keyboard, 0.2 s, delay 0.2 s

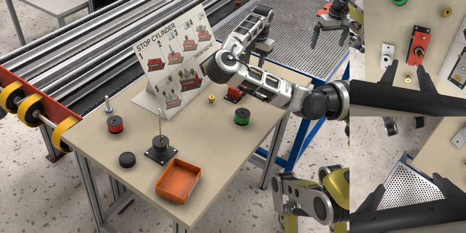R 610 732 1204, 0 100 0, -99 0 -17, 110. L 302 763 1098, 1 100 0, -78 0 63, 44. Base. Camera 1699, 0 68 73, 100 0 0

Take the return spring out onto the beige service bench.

L> a5 f4 w1
